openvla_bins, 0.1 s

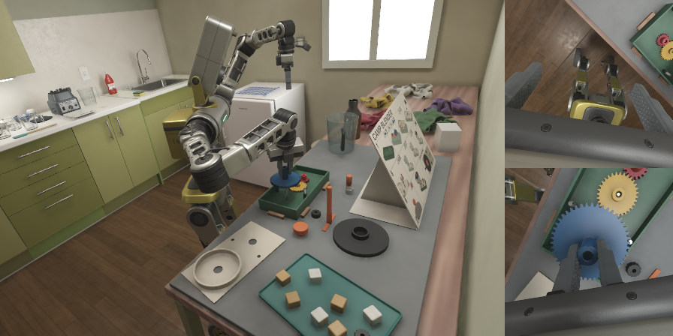R 113 11 1001, 7 74 67, 98 -18 9, 21. L 153 -360 1223, 12 88 47, -10 48 -87, 110. Base. Camera 1589, -12 -88 -47

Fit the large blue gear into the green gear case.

127 128 128 128 128 128 0 128 128 128 128 128 128 255 128 128 128
